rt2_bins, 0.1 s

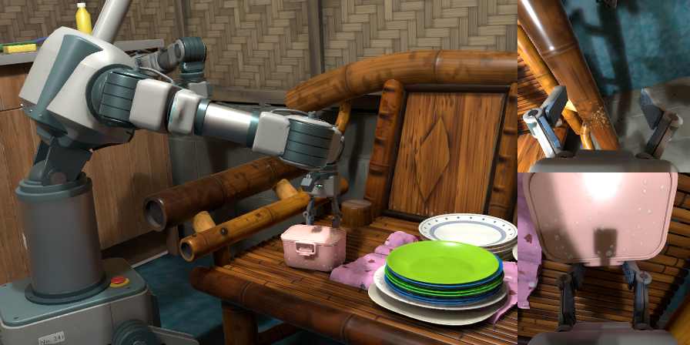R 568 -218 66, -13 -8 -99, -57 82 1, 52. L 424 159 281, 0 0 -100, 0 100 0, 96. Base. Camera -199 -1374 577, 45 86 -25, 87 -48 -7

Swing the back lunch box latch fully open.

0 128 128 128 135 119 128 140 128 128 128 128 128 128 0 128 128 128
